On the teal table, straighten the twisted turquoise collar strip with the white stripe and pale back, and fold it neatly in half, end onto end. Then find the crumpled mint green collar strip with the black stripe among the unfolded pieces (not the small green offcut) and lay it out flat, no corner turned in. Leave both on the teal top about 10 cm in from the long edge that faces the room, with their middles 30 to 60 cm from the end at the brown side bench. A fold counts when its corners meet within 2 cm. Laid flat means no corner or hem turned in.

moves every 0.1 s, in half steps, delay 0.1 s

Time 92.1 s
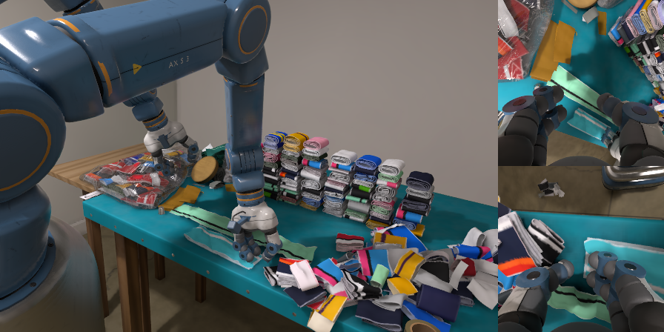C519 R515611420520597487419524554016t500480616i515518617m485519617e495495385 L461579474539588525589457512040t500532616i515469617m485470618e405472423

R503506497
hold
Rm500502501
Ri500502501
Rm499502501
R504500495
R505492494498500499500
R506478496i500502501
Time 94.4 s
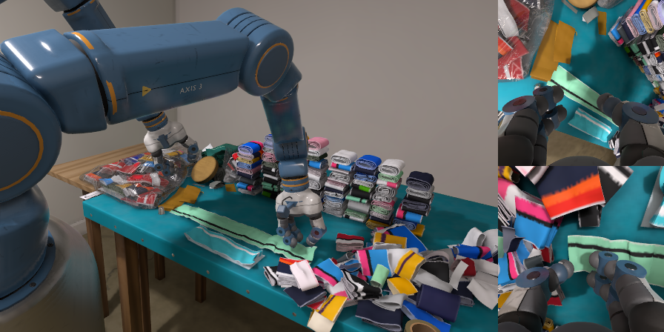C519 R539606428520597486419524554017t500480616i515519618m484519618e504505380 L461579474539588525589457512040t500532616i515469617m485470618e405472423

R497528503
R498524499
R503516497
R510508493
R514506489m500501500
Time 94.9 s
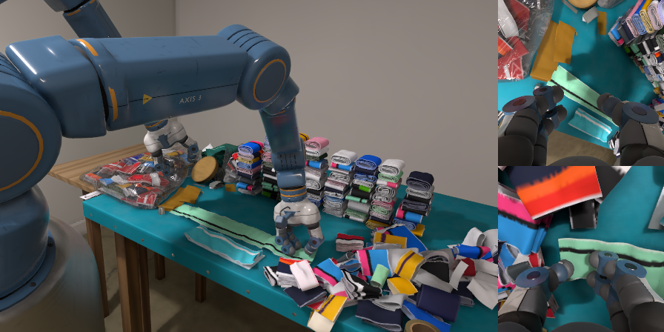C519 R539612429520597486419524554016t500480616i516519617m485518617e503510382 L460579474539588525589457512040t500532616i515469617m485470618e405472423

R514506489
R510504491
R505504494i499501500
hold
hold
R502500496
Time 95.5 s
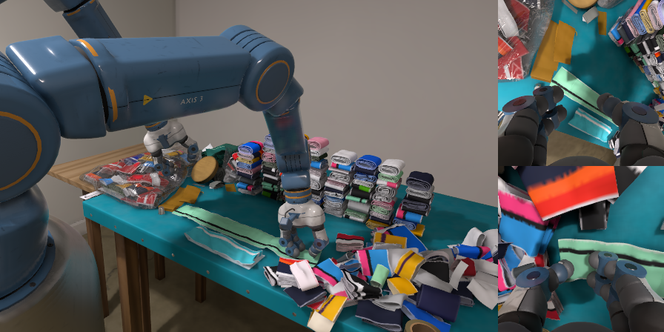C519 R541612427520597487419524554017t500480616i515519617m485519617e504510381 L460579474539588525589457512040t500532616i515469617m485470618e405472423

R502492495
R496476494
R487460494
R474456490499500497500
R460462487497500497500
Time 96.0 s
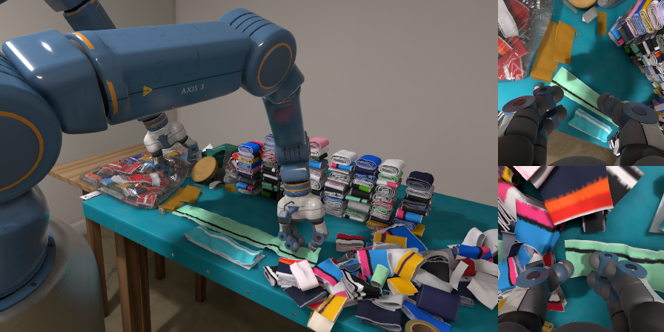C519 R540606426521597486419525554017t500480616i515519617m485519617e504505380 L461579474539588525589457512040t500532616i515469617m485470618e405472423

R447480481496500494500i501500500
R436496476495500491500
R429504473493500490500
R434506475492500492500
R457516483495500496500e480498515
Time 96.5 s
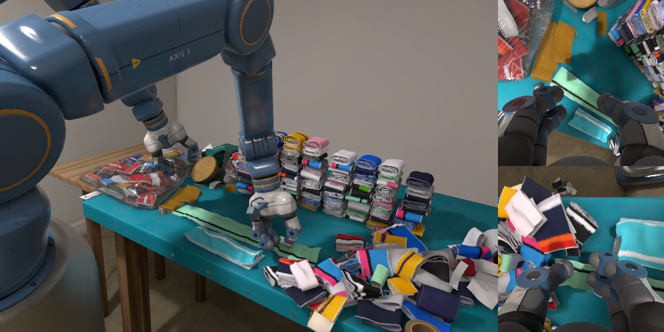C519 R523603420528594482421533552017t500480616i515519617m485519617e496492383 L461579474539588525589457512040t500532616i515469617m485470618e405472423

R481528489
R488528497
R489522504
R486512507
R483504508
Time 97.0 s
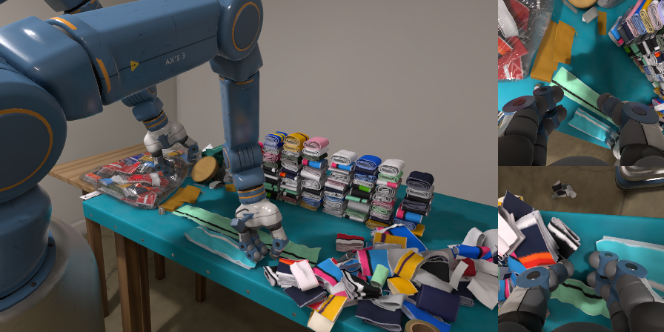C519 R518609419529594481422535552017t500480616i516519617m485519617e493494386 L461579474539588525589457512040t500532616i515469617m485470618e405472423

R485504509
R487506510
R490506507
R494504504
R497502501
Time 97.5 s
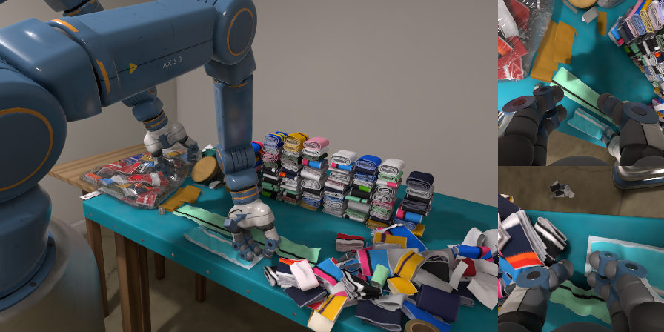C519 R514611421529594481422534552017t500480616i516519617m485519617e491496388 L461579474539588525589457512040t500532616i515469617m485470618e405472423

hold
R498500499
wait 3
R501498498
R504498495
R508498492
R508498492
